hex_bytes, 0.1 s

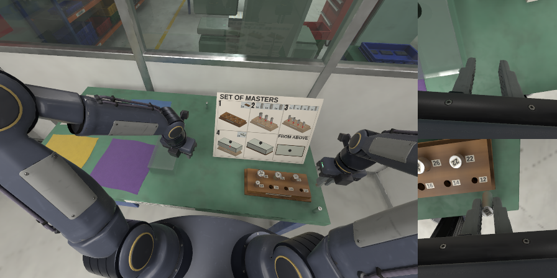R 400 581 238, 0 100 0, 99 0 -14, 15. L -95 579 348, 7 99 16, 93 -1 -36, 32. Base. Head 5 54. Camera 1579, 0 81 59, 100 0 0

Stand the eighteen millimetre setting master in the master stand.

8047808077FE7FE809EF68AF77F83080586D810B62800800800800800
